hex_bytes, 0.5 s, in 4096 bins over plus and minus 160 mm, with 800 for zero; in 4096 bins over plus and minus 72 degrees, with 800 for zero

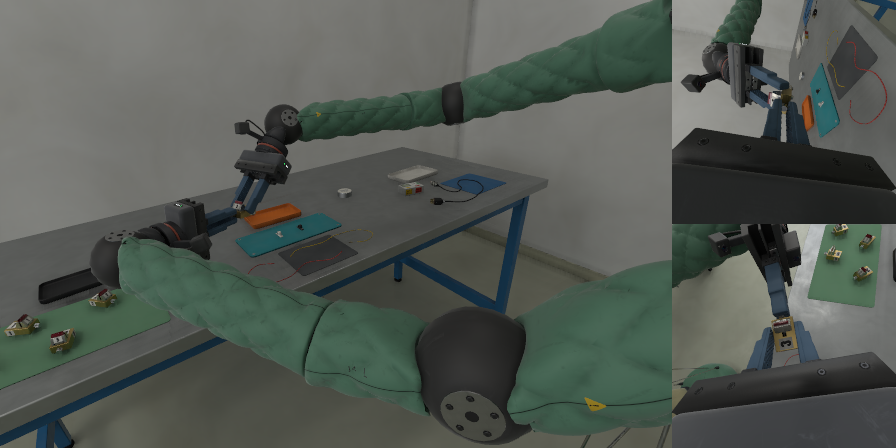R -205 263 660, -39 66 -64, -86 -2 51, 29. L -227 271 624, 51 7 86, -9 100 -3, 8. Camera 463, -2 43 90, 100 5 0

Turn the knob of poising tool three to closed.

800800800800800800FFF8038018037F9800E74F17
